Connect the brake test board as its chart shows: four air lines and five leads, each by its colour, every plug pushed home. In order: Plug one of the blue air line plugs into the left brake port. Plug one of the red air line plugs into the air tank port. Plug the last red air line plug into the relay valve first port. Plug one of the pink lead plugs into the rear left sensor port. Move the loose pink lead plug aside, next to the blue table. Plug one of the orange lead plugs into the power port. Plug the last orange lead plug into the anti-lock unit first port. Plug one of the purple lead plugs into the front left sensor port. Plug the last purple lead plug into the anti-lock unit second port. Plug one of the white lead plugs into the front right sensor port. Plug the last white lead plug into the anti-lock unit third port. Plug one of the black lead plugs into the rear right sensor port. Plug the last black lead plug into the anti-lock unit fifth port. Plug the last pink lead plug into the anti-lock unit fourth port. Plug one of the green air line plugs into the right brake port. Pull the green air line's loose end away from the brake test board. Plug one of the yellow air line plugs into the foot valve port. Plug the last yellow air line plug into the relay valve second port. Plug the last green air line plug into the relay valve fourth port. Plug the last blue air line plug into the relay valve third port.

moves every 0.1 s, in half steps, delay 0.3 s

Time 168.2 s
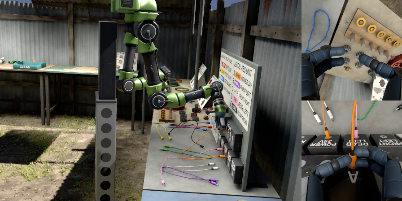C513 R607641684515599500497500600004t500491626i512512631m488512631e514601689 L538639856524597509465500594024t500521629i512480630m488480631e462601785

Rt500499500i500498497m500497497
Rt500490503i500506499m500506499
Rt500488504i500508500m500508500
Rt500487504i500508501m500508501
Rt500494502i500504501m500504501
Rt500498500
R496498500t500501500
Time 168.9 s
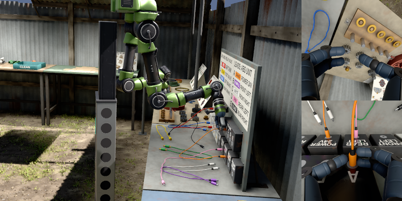C513 R607641684515599500497500600019t500482629i512518630m488518630e514601689 L538639856525597509465500594024t500521629i512480630m488480631e462601785

R481486500
R460472501t500501500
R428462502500506500500
R400460502500512500500
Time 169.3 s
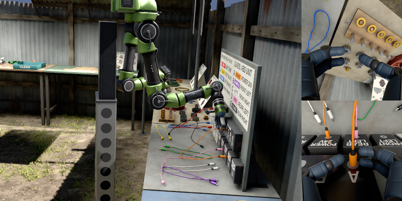C513 R607641683515599500497500600025t500478630i512520631m488520631e514601689 L538639856524597509465500594024t500521629i512480630m488480631e462601785

R385472481500518500500
R384490452502520501500
R407506412502522501500
R433516381502522501500
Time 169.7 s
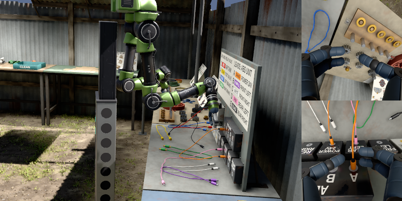C513 R595635684515599499501500600024t500479630i512520631m488520631e506602688 L538639856524597509465500594024t500521629i512480630m488480631e462601785

R460520360500522500500
R477522351498522499500
R486522348497524501500
R489524347497524501500
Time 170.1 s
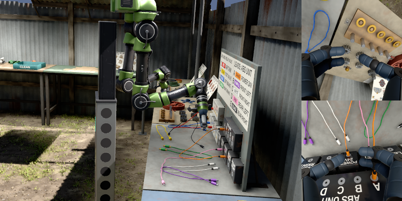C513 R580636669515599499513499599024t500479630i512520631m488520631e491603686 L538639856525597509465500594024t500521629i512480630m488480631e462601785

R492526347497524501500
R495532349498522499500
R502546353498522499500
R508560362498522499500
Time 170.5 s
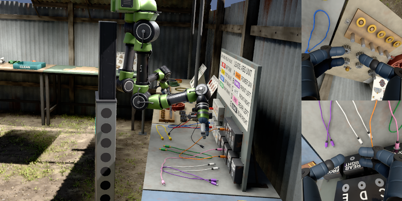C513 R577640643515599497527499596024t500479630i512520631m488520631e492603687 L538639856525597509465500594024t500521629i512480630m488480631e462601785

R519584389497522501500
R530608422497522501500
R534620457498522499500
R533620481498520499500
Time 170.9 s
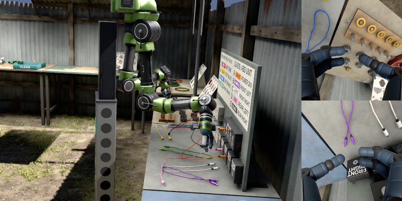C513 R577648619514599495539499592024t500479630i512520631m488520631e501602683 L538639856525597509465500594024t500521629i512480630m488480631e462601785

R524604496498514499500
R513584501498510499500
R506554501
hold
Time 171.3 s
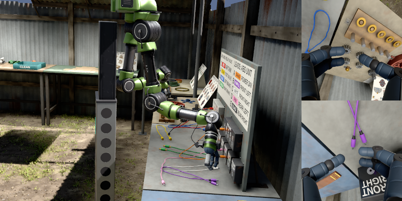C513 R583668611513599493550499586024t500479630i512520631m488520631e510601676 L539639856524597509465500594024t500521629i512480630m488480631e462601785

hold
hold
hold
hold
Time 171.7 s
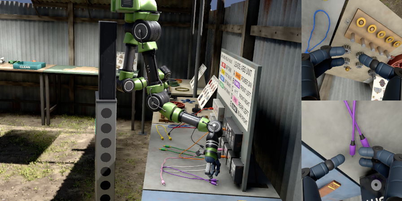C513 R584677611513599492553500585024t500479630i512520631m488520631e515600674 L538639856525597509465500594024t500521629i512480630m488480631e462601785

hold
R498498503
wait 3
R511506490500504500500
R523514479500506500500
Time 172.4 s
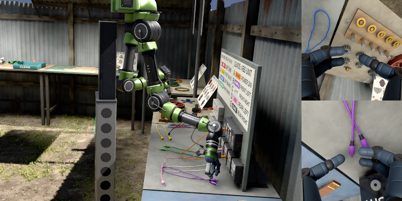C513 R584677611513599492553500585024t500479630i512520631m488520631e514600674 L538639856524597509465500594024t500521629i512480630m488480631e462601785

R530524471500508500500
R527532472500508500500
R520538479
R509540485
R494528482498502499500
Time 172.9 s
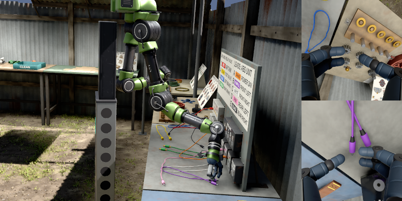C513 R587679609513599492555500583024t500479630i512520631m488520631e519598671 L538639856525597509465500594024t500521629i512480630m488480631e462601785

R480514476
R474502470
R471498470
R480484483t500499500
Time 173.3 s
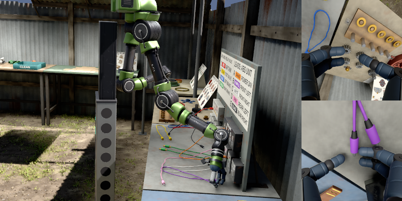C513 R590686605513599491557500582024t500479630i512520631m488520631e526595666 L539639856524597509465500594024t500521629i512480630m488480631e462601785

R485468498
R484458514
R479456522
R471462527
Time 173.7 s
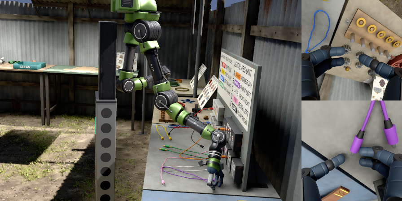C513 R586686600513599491558500582024t500479630i512520631m488520631e524596665 L538639856525597509465500594024t500521629i512480630m488480631e462601785

R470468526
R478480517
R488490509
hold
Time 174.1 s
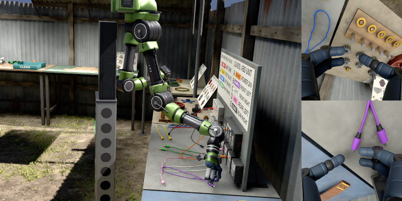C513 R583679603513599491558500582024t500479629i512520631m488520631e518599670 L538639856524597509465500594024t500521629i512480630m488480631e462601785

hold
hold
hold
hold
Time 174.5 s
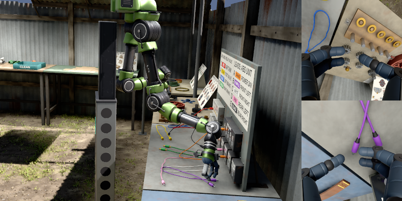C513 R580677605513599491558500582024t500479629i512520631m488520631e514600672 L538639856524597509465500594024t500521629i512480630m488480631e462601785

R510506492500514500500
R522516483500530500500
R533526478500540500500
R533532478500542500500
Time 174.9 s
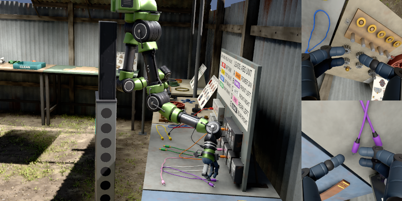C513 R580677605513599491558500582024t500479629i512520631m488520631e514600672 L538639856524597509465500594024t500521629i512480630m488480631e462601785

R522538483500530500500
R511540490
R502530497
R497514501
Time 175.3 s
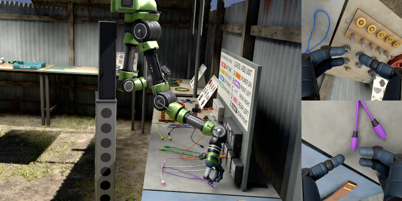C513 R585681602511599488572500569024t500479629i512520631m488520631e524596666 L538639856524597509465500594024t500521629i512480630m488480631e462601785

R492502509
R486500519
R481500526
R479500527
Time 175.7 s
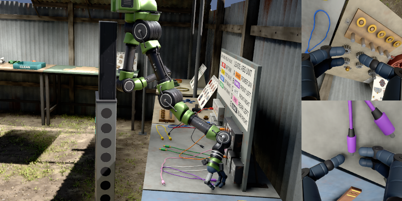C513 R587686601510599488577500564024t500479629i512520630m488520631e530593662 L538639856525597509465500594024t500521629i512480630m488480631e462601785

R478500528
R478500528
R478500528
R480500525
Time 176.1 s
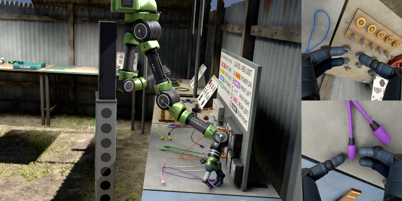C513 R584686604510599488577500564024t500479629i512520630m488520631e526595665 L538639856524597509465500594024t500521629i512480630m488480631e462601785

R485500517
R493500507t500500501i500500501
R502500497
R506502490
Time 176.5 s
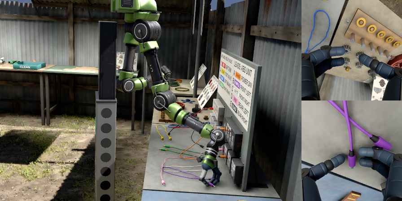C513 R581686608510599488577500564024t500479629i512520630m488520631e522597669 L538639856524597509465500594024t500521629i512480630m488480631e462601785

R507502488i500501501
hold
hold
hold
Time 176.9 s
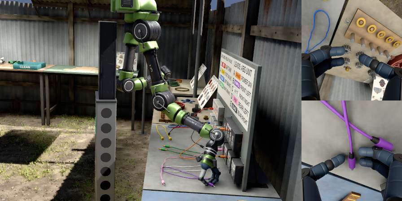C513 R581686609510599488577500564023t500479629i512519630m488520631e521597669 L538639856525597509465500594024t500521629i512480630m488480631e462601785

R498502499501500498500
Ri500502501
hold
hold
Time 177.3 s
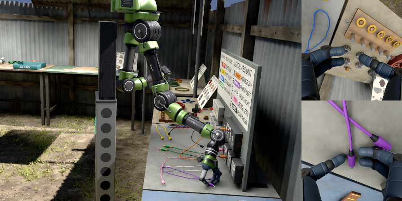C513 R581686608510599488577500564023t500480629i512519630m488520631e522597668 L538639856524597509465500594024t500521629i512480630m488480631e462601785

Rt500505500i500495500m500495499
Rm500495500
Rt500505500m500495500
Rt500505500i500495500m500495500
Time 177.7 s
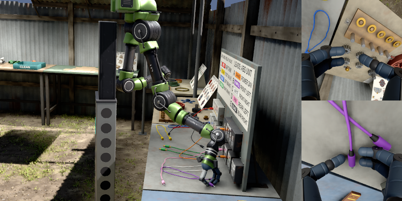C513 R581686608510599488577499564023t500480629i512520631m488520631e522597668 L538639856525597509465500594024t500521629i512480630m488480631e462601785

Rt500504500i500495500m500495500
Rt500504501m500495500
Rt500499501m500500499
Rt500506496i500496498m500495497
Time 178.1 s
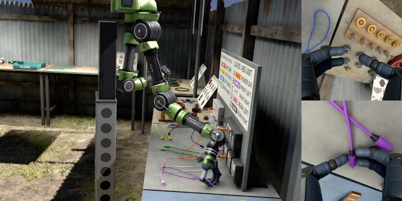C513 R582687608510599488577499564010t500486629i512514630m488514631e522597668 L538639856524597509465500594024t500521629i512480630m488480631e462601785

Rt500513490i500490494m500489493
Rt500518485i500486491m500485491
R498486499t500517487
R497458501
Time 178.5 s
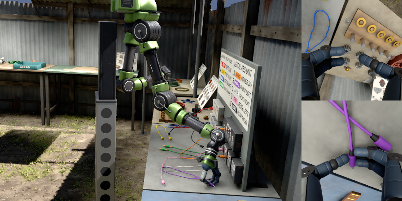C513 R581687608511599488577499564007t500488629i512512630m488512630e522597668 L538639856525597509465500594024t500521629i512480630m488480631e462601785

R497436501t500514491
R496426502
R496438502t500514491
R497462501
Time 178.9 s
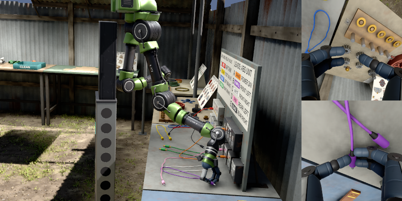C513 R581683608511599488577499564004t500491625i512511630m488512630e521597669 L539639856524597509465500594024t500521629i512480630m488480631e462601785

hold
hold
hold
R499498502
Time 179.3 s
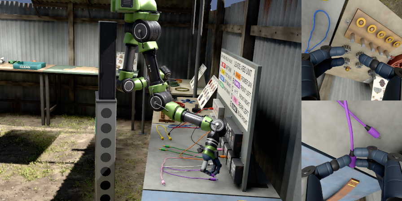C513 R581674608511599488577499564004t500491625i512511630m488512630e518599671 L538639856525597509465500594024t500521629i512480630m488480631e462601785

R499494502498500499500
R497470505494500491500
R495440508487500480500
R492400514481500470500
R489370517477498462500
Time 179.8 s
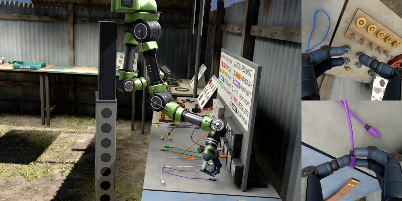C513 R581674608511599488577499564004t500491625i512511630m488512630e518599671 L538639856524597509465500594024t500521629i512480630m488480631e462601785

R487350520476498459500
R488344523476498459500
R491342530479496461500
R492346540480494464500
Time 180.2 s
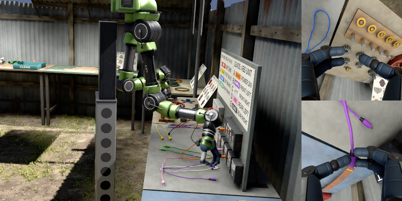C513 R581660609525595479576494564004t500491625i512511630m488512630e507602678 L538639856524597509465500594024t500521629i512480630m488480631e462601785

R494356560482488468500
R493370583486482470500
R493398611490474478500
R494426631496468483500
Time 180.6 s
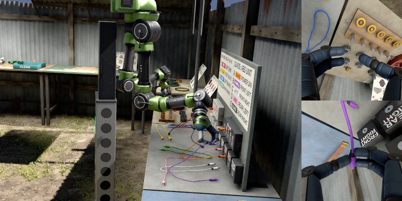C513 R580633614546583468573486567004t500491625i512511630m488512630e494603686 L538639856524597509465500594024t500521629i512480630m488480631e462601785

R497462646500460493500
R500492653502456501500
R504520653502452508500
R506540650504452512500
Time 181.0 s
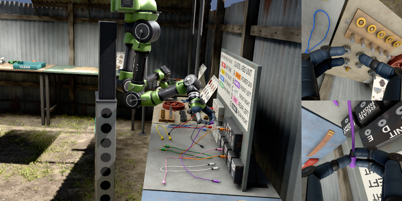C513 R580614631561573469561481577004t500491625i512511630m488512630e482602691 L538639856524597509465500594024t500521629i512480630m488480631e462601785

R509558645504452517500
R512574639503454518500
R517588633501456522500
R519600625499458525500
